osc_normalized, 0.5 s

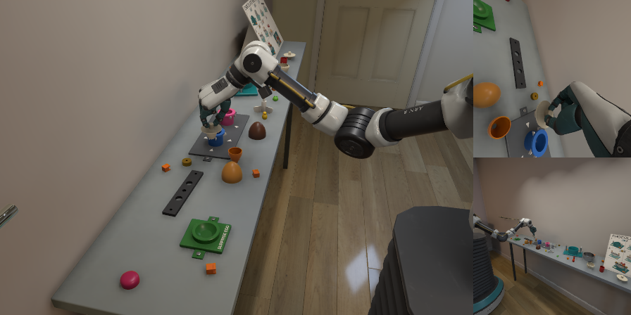R 605 -442 921, 22 -26 -94, 79 61 2, 1, tips 15 36 124, 16 60 125, 7 45 62, -10 43 56, -22 42 50. Base. Camera 344 439 1403, 18 -82 -55, -98 -21 0

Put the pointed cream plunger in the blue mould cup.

[0.067, -0.424, -0.078, -0.005, -0.006, -0.204, 1.00, 0.000, 0.000, 0.000, 0.000, 0.000, 0.000, 0.000, 0.000, 0.000, 0.000, 0.000, 0.000, 0.000, 0.000, 0.000, 0.000, 0.000, 0.000]
